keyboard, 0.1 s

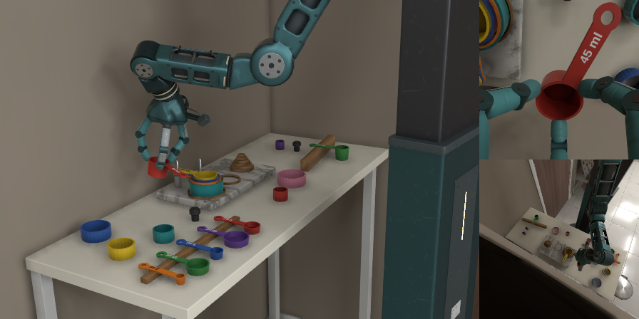R -198 455 1401, -22 98 1, -76 -16 -63, 45, tips 0 -30 152, 27 15 152, -27 16 152. Base. Camera 590, -1 31 95, 100 3 0

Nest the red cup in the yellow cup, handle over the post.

> d8 f1 w3 k2 e7 j4 x15
